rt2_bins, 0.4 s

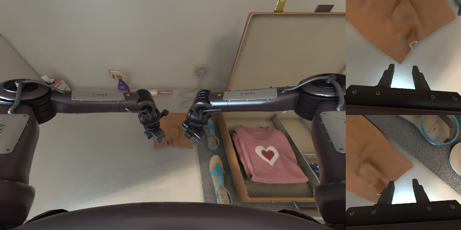R 456 -89 108, 5 6 -100, -72 -69 -7, 40. L 457 85 109, 5 -5 -100, -73 -69 -1, 40. Base. Head 0 52. Camera 132 0 725, 62 0 -79, 0 -100 0

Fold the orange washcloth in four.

0 128 126 123 123 129 174 163 128 129 123 130 132 175 163 128 128 128 128 128
